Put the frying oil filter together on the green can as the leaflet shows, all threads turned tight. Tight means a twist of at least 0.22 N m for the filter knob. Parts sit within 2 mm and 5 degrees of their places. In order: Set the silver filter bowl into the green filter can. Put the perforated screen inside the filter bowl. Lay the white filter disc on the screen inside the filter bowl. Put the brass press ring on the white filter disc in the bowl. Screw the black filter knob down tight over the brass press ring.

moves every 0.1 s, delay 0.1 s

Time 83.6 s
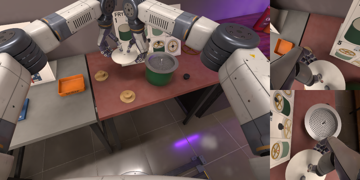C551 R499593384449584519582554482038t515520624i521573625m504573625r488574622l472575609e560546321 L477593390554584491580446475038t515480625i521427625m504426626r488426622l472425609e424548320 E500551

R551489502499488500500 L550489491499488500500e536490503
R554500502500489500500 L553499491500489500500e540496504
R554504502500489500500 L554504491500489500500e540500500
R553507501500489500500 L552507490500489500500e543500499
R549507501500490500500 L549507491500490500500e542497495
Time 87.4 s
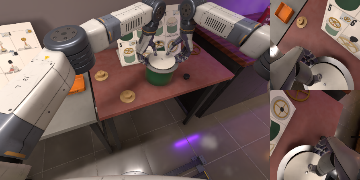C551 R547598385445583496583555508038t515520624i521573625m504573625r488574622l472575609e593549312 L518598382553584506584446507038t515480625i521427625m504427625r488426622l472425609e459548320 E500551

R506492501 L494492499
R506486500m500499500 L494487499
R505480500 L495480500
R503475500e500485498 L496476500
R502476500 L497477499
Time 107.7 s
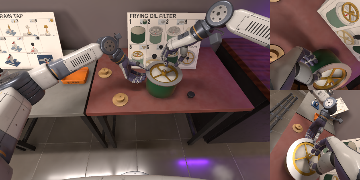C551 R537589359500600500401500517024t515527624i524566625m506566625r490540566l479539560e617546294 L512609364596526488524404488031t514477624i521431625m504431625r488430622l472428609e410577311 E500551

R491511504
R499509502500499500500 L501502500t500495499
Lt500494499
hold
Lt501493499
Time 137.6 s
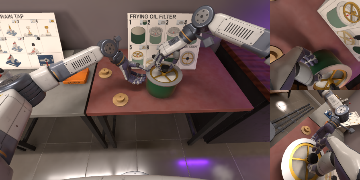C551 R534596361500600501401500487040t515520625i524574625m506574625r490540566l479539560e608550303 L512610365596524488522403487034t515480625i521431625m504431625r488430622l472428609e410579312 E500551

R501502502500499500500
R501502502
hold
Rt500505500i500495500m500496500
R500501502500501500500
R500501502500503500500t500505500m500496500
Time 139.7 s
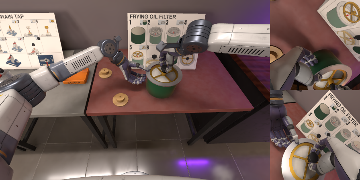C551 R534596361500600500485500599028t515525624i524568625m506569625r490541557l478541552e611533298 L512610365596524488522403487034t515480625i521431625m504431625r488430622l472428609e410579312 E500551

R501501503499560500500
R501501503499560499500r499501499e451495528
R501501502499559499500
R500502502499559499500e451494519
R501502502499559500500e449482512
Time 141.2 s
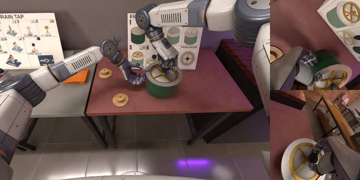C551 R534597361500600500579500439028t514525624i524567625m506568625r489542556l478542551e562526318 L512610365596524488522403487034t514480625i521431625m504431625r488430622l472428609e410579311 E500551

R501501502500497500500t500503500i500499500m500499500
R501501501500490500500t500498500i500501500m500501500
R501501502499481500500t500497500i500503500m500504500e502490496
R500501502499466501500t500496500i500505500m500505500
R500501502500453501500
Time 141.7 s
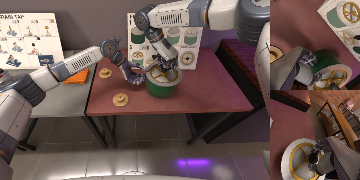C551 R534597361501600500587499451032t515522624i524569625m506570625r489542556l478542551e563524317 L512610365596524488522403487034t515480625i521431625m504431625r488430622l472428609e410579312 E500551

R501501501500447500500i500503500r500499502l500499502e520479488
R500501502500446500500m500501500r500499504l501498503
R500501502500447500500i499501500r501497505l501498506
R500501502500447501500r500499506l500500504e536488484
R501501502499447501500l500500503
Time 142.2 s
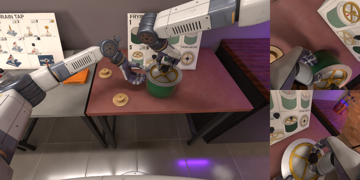C551 R534596361500600500591500541040t515519625i524574625m506574625r490541560l478540554e575515311 L512610365596524488522403487034t515480625i521431625m504431625r488430622l472428609e410579312 E500551

R501501501499446500500r500501503l500500502e550507483
R501502501500447501500r500500502
R501502502500448501500r500500502
R501502502500449501500l501500501e542514478
R501502502500451501500r500500501
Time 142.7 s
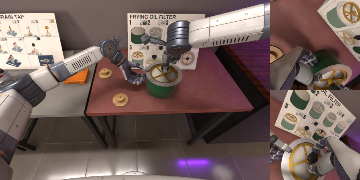C551 R534596361500600499517501598040t515519625i524574625m506574625r490540565l478540558e599517301 L512610365596524489522403487034t515480625i521431625m504431625r488430622l472428609e410579312 E500551

R501501503500456501500
R501501504500462501500l500499501e519511489
R501501504500465501500e514515494
R501502503499466501500e516530498
R501502503499466501500e515543502
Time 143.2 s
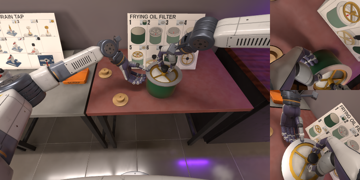C551 R534596361501600500443500582040t515519625i524574625m506574625r490540566l479539560e611524294 L512610365596524489522403487034t515480625i521431625m504431625r488430622l472428609e410579312 E500551

R502502503500465501500e509547506
R501502502500461501500e501549510
R501502502500456500500e491543515
R500502502500455500500
R500501503500460501500
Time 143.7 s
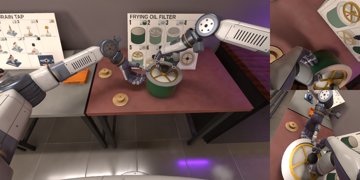C551 R534596361500600500404500527040t515519625i524574625m506574625r490540566l478539560e614547298 L512610365596524489522403487034t515480625i521431625m504431625r488430622l472428609e410579312 E500551

R500501502500471500500
R500502502500485500500
hold
hold
hold
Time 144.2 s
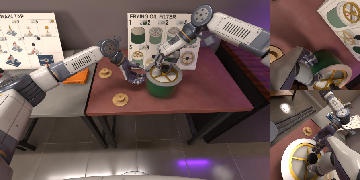C551 R534596361499600500401499484040t515519625i524574625m506574625r490540566l478539560e607552305 L512610365596524488522403487034t515480625i521431625m504431625r488430622l472428609e410579312 E500551

R500501502499502500500t500506500i500496500m500495500
hold
R501502502500503500500t500506500i500496500m500495500
R501502502500506500500t500501500i500501500m501500500
R500502502500515500500t501510498i500497500m500497499r500500499l500500499e509494493
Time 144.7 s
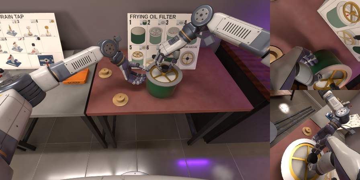C551 R534596361499600500401499487031t515523625i524570625m506569625r490540566l478539560e607551304 L512610365596524488522403487034t515480625i521431625m504431625r488430622l472428609e410579312 E500551

R500502502500524499500t502520494i499491498m500491497r500500497l501500497
R500501501500534499500t503528490i499487496m499488495
R500501501500540500500t504525492i499489497r500500497l501501497e518482482
R500501501500542501500t504523493i498488497m500489496r500500497l501501497
R500501502500542500500m500489497
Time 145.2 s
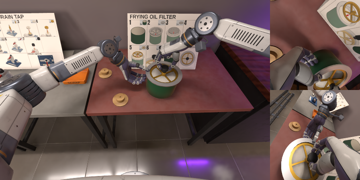C551 R534596361500600500406500535027t513526624i524569625m506568624r490540563l479539557e614546298 L512610365596524488522403487034t515480625i521431625m504431625r488430622l472428609e410579312 E500551

R499501502500540500500t504521494i498489498m500490497r500500497l500500498e501479495
R499501502500539500500t504519495i499490498m500491498l500500498e496477499
R500501502500539500500t504517495i499492498m500492497r500501497l500500498
R500502502500540500500t503515496i499493498m500494498l500501498e487485509
R499502502499542499500t503513497i499494498r500501498
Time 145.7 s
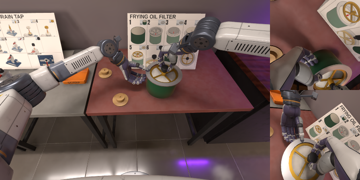C551 R534596361499600500454500589028t514526624i524569625m506568625r490540559l479540553e615536295 L512610365596524488522403487034t515480625i521431625m504431625r488430622l472428609e410579312 E500551

R499502502499548499500i499494499m500495499r500501498l500501499
R499502502500554499500t503514497m500494498l500501499e462490527 Lt501471492
R500502503500558499500i499493499r499501499
R500502503499559498500r499502499e450494529
R500502503499559498500t504513497i499494498
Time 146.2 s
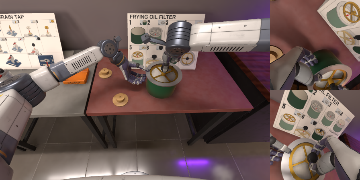C551 R534596361499600500540500592028t514525624i524569625m506568625r490542556l478541551e600531306 L512610365596524489522403487034t515480625i521431625m504431625r488430622l472428609e410579312 E500551

R500502503499559498500i499495499m500495499e449497522
R500502502499559499500t504513497m500496499e448485515
R500502502499560499500t504514497i499495499m500495499e447479509
R500502503499560499500e452487507
R501502503499556499500t503513497
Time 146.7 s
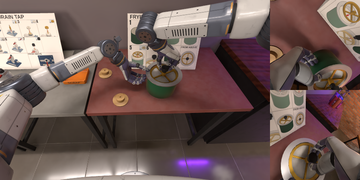C551 R534596361499600500600501509028t514525624i524569625m506568625r490543556l478542551e575525316 L512610365596524489522403487034t515480625i521431625m504431625r488430622l472428609e410579312 E500551

R501502503499546499500e480512507
R501502503499535500500e482502503
R501502502499520500500e486494500
R501502502499508500500
hold
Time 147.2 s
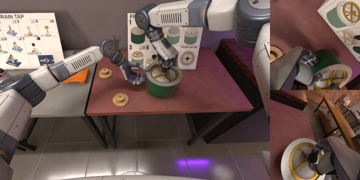C551 R534596361501600500580500440028t514525624i524569625m506568625r490543556l478542551e562525318 L512610365596524488522403487034t515480625i521431625m504431625r488430622l472428609e410579312 E500551

hold
R501502502499499500500t502509498i499496499m500497499 L499513500
R501502503499496500500t501503500i500499500m500499500 Lt500470491
R501502502500489500500t500499500i500501500m500501500
R501502502500480500500t500497500i500503500m500503500
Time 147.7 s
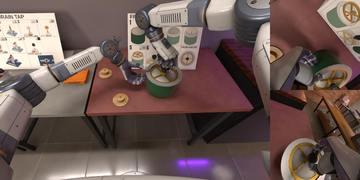C551 R534596361501600500581499442030t514524625i524569625m506568625r490543556l478542551e562525318 L512610365596524488522403487034t515480625i521431625m504431625r488430622l472428609e410579312 E500551

R501502503499466500500t500495500i500505500m500505500e507486494
R500502503499454500500m500506500r500498504l500499504
R500501502499448500500m500504500r500499504l500499503
R500501501499446500500t501499500r500498507l501498506e526480486
R501501501499446501500t501500500r500500504l501499503 Lt500470492
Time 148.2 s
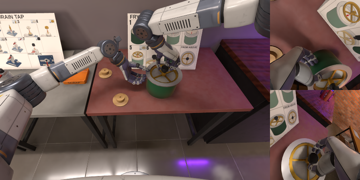C551 R534597361501600500599499511040t514519625i524574625m506575625r490542559l478541554e568518314 L512611365596524489522403487034t514480625i521431625m504431625r488430622l472428609e410579312 E500551

R501501502500447501500r500501503l500500503e536487483
R501501502500447501500r500500502l500500502
R500501501500446500500r500500502e550507483
R500501502500446500500
R501502503499448501500r500499501l501500501
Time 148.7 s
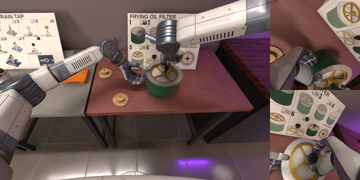C551 R534596361501600500545500590041t515519625i524574625m506575625r490541564l478539558e588514306 L512610365596524489522403487034t514480625i521431625m504431625r488430622l472428609e410579312 E500551

R501502502499449501500r500499501
R502502502500451501500e535513480
R502502503500456501500
R501501504500462501500r500500501 Lt501469491
R501501503499466501500
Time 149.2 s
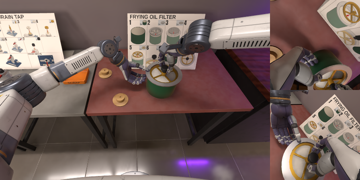C551 R534597361501600500459501591041t515519625i524574625m506575625r490540565l479539559e608521296 L512611365596524489522403487034t514480625i521431625m504431625r488430622l472428609e410579312 E500551

R501501503499467501500e516531498
R501502503499466501500e515544502
R502503503500465501500e510549505
R501502503500461501500e501549510
R501502502499456500500e489542517
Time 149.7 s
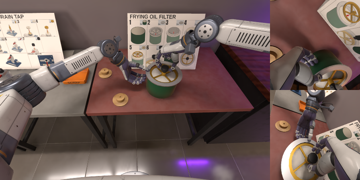C551 R534596361500600500413500550041t515519625i524574625m506575625r490540566l479539559e615538296 L512610365596524489522403487034t514480625i521431625m504431625r488430622l472428609e410579312 E500551

R500502502499455500500
R500502502500460501500
R500502502500471501500
R500501502500486500500
R500501503
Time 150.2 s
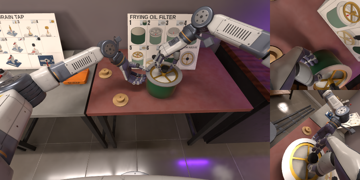C551 R534597361500600500401499486041t515519625i524574625m506575625r490540566l479539559e607552304 L512611365596524489522403487034t514480625i521431625m504431625r488430622l472428609e410579312 E500551

hold
R500502502500500500500 Lt501470492
R500502502t500506500i500495500m500495500
R501502502500501500500
R501501503500503500500i500495500m500495500
R501501502500504500500t500503499m500499499
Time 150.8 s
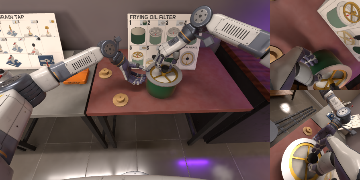C551 R534597361500600500401500485033t515523625i524571625m506571625r490540566l479539559e607552305 L512611365596524489522403487034t514480625i521431625m504431625r488430622l472428609e410579312 E500551

R500501502499509500500t501513497i499494499m500494498r500500498l500500499
R500502502499518500500t502524493i499488497m500489496r500500497l500500497e512493491 Le501503500
R500502502500528500500t503527491i498486496m499487496
R501501502500537499500r500500497l501501497e519483482
R500501502500542500500t503523493i498488497m499489497r500500497
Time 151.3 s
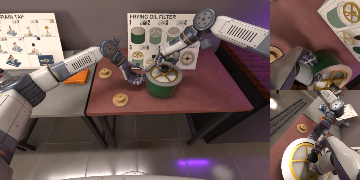C551 R534597361500600500401500512027t514526624i524568625m506569625r490540564l478540557e611549301 L512610365596524489522403487034t514481625i521431625m504431625r488430622l472428609e410579312 E500551

R500501502500542500500t503521494i499489497m500490497l501501498
R500501502500540500500t503519495i499490498m500492498r500500497l500500498e506480491
R500502503500539500500t502516496i499492498m500493498l500500498e499475496 Lt501469491
R500502502500540500500t502513497i498493498m500494498r500501497l500500498
R500502502500541500500t502511497i499494498m500495498r500501497l500501498
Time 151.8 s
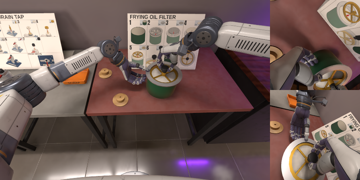C551 R534597361500600500434500575028t515526624i524568626m506568625r490540560l479540554e616538295 L512611365596524489522403487035t515481625i521431625m504431625r488430622l472428609e410579312 E500551

R500502503500541500500t502510498i499495499m500496499l500501498e486489511
R501502503499546500500t502511498i499494499r500501498
R500502503499552500500t502515496i498492498m500494498e467488524
R500502503500556499500r500502499
R500502503500558499500i499493498e453493529
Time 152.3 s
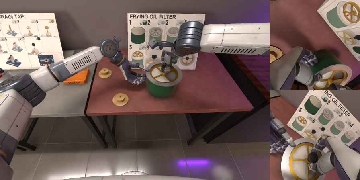C551 R534596361499600500509501600028t515525624i524568625m506568625r490542556l478542551e606532302 L512610365596524489522403487034t515480625i521431625m504431625r488430622l472428609e410579312 E500551

R501502503499559500500
R501502502499560500500t503517496i499493498m500494498e452501524
R500502502499560499500e448491519
R500502502499559499500e447481512
R500502502499559499500t503518495i499492498e450481507
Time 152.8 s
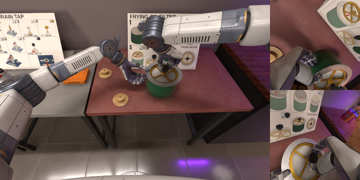C551 R534597361499600501592500540028t514525624i524568625m506568625r490543556l478542551e582529314 L512610365596524488522403487034t515480625i521431625m504431625r488430622l472428609e410579312 E500551

R501502502499559500500e460495507
R501501502499552500500
R500502502498541501500m500493498e484510505
R500502502499528501500e484497501
R500501502499514501500
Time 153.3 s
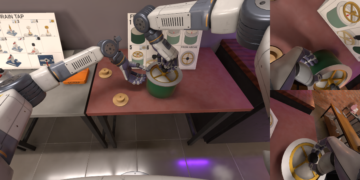C551 R534597361501600501586500449028t514525624i524568625m506568625r490543556l478542551e565527318 L512610365596524488522403487034t515480625i521431625m504431625r488430622l472428609e410579312 E500551

hold
hold
R501502502499499500500t503514497i499494498m500495498
R501502502500497500500t501505499i500498499m500498499 Lt500470492
R500501502500490500500t500499500i500501500m500501500
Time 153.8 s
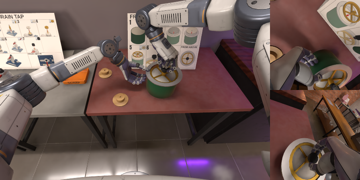C551 R534597361500600500580500440028t514525624i524568625m506568625r490543556l478542551e562526318 L512610365596524488522403487034t515480625i521431625m504431625r488430622l472428609e410579312 E500551

R501501502499481501500t500497500i500503500m500503500
R501502502499466500500t500495500i500505500m500505500e507485494
R500502502500454500500i500504500
R499501501500447500500
R500501501499446500500r500499502l500499503e526481486
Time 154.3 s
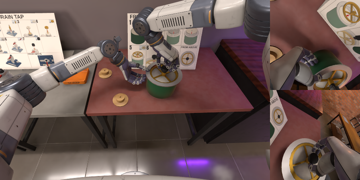C551 R534597361500600500598500482038t514520624i524573625m506573625r490543556l478542551e566520315 L512611365596524488522403487034t514481625i521431625m504431625r488430622l472428609e410579311 E500551

R501501501499447500500i500501500r500498506
R500501502500447501500r500498504l501498506e535486483
R500501502500447501500t501500500r500497504
R501502501500447500500r500498503l500500503e551508483 Lt501469491
R501502501500447501500r500499503l500500502
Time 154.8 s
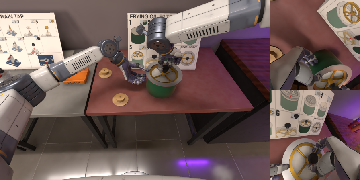C551 R534597361500600500569500573040t514519624i524574625m506574625r490540561l479539557e583513307 L512610365596524489522403487035t514481625i521431625m504431625r488430622l472428609e410579312 E500551

R501502502500447501500l500500502
R501501502500449501500r500500502e542513478
R501502502499452501500
R501501503500457501500r500501501
R502502504500462501500r500501501e518511490
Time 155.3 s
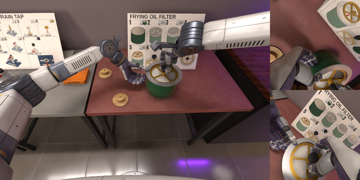C551 R534597361501600499481501598040t515519624i524574625m506574625r490539565l478539559e606520297 L512610365596524489522403487034t515480625i521431625m504431625r488430622l472428609e410579312 E500551

R501501504500466501500e514514494
R500501503499467501500e515528498
R501502503499466501500e514541502
R502503503500465501500e510547505
R501503502500462500500e502551510
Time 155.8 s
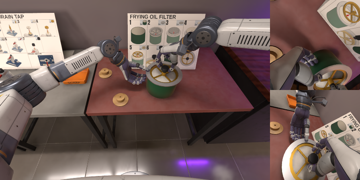C551 R534596361500600500425500567040t515519624i524574625m506574625r490540566l478539559e614532295 L512610365596524489522403487034t515480625i521431625m504431625r488430622l472428609e410579312 E500551

R501502502500457500500e491545516
R501502502500455501500
R500502502500460501500 Lt501470492
R499501502500469500500
R499501503500484500500
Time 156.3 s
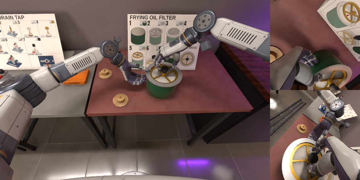C551 R534598361499600500400499499040t515519624i524574625m506574625r490540566l479539559e610552302 L512611365596524489522403487034t514480625i521431625m504431625r488430622l472428609e410579311 E500551

hold
hold
Rt500503500i500497500m500497500
R501502502499502500500t500505500i500496500m500496500
R501502502499504500500i500496500m500496500
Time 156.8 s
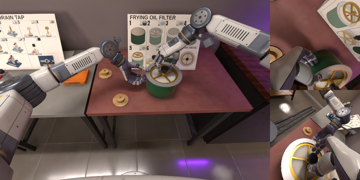C551 R534598361499600500401499486037t515521624i524573625m506572625r490540566l478539559e607553305 L512611365596524489522403487035t514481625i521431625m504431625r488430622l472428609e410579311 E500551

R501501502500506500500t500504500i500496500m501496500
R500501502500514500500t500499500i500501500m501500500
R500501502500524500500t501511497i499496499m500495498r500500499l500500499e514492488 Lt501469491
R501501502500534499500t503524493i498490497m499490496r500500497l500500497e518482483
R500501501500542499500t504531489i498486496m499486495l501500497
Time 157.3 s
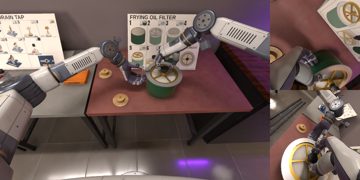C551 R534597361500600500401500513030t514525624i524569625m506569624r490540565l478539559e611551301 L512611365596524489522403487035t514481625i521431625m504431625r488430622l472428609e410579311 E500551

R500501501500543500500t504529490i498486496r500500497
R500501502500541501500t504529490i498485496m500486495r500500497l501501498e508478489
R500501502500540501500l500500498
R499501502499539500500t503527490r500500497l500500498e496478500
R500501502499539500500t503525492i499487497m500488496r500500497l500500498
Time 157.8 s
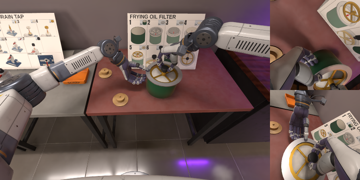C551 R534597361500600500436500577027t514526624i524569625m506568624r491540561l479540555e616539295 L512610365596524488522403487034t515480625i521431625m504431625r488430622l472428609e410579312 E500551

R500501502500540500500t503521494i499489498m500490497l500501498
R500502502500545499500t503519495i499490498r499501498l500501498e479488516
R500502502499551499500t503517496i498492498m499492498l500501498
R500502503499549499500t503514496i498493498m499493498e466488524
R500502503499542499500t502512497i498494498r500501499l500501499
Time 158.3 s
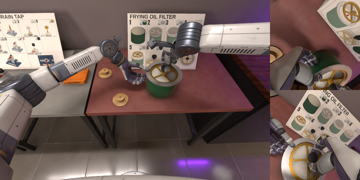C551 R534597361499600500512500599028t514526624i524569625m506568625r490541557l478541552e608532301 L512610365596524488522403487034t515480625i521431625m504431625r488430622l472428609e410579312 E500551

R500502502499536499500m500495498
R500502502499533499500t502515497m500494498r500501499
R501502502499531499500t503518495i499492498m500493497r500502499e474498514 Lt501470492
R501501502499531499500t503520495i499491498m500492497
R501501502499531499500
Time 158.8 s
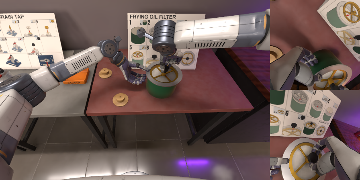C551 R534597361500600500567500574028t514525624i523568625m506568625r490543556l478542551e593530310 L512610365596524488522403487034t515480625i521431625m504431625r488430622l472428609e410579312 E500551

R500502502499531500500
R500502502499531500500t502519495e474493508
R501502502499531499500t502518495e470482505
R501501502500530499500e473486504
R501501502500530500500e475491504
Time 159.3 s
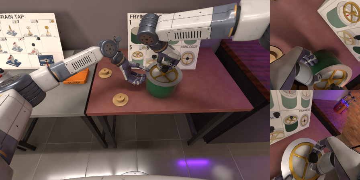C551 R534597361500600500596500526028t514525624i524568625m506568625r490543556l478542551e580527315 L512610365596524488522403487034t515481625i521431625m504431625r488430622l472428609e410579312 E500551

R501501502499530500500e477495504
R501501502499531500500t503517495i499492498m500493498
R501501502500531500500
R501501502500531500500
R501501501499530499500t504517496e486503503 Lt501469491
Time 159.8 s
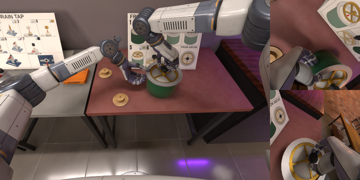C551 R534597361500600500596500471028t513525624i524568625m506568625r490543556l478542551e569527317 L512610365596524488522403487035t515481625i521431625m504431625r488430622l472428609e410579312 E500551

R501502501499529500500e482492500
R501501502500521500500e484488498
R501501502500510500500
hold
Rt507517496i499494499
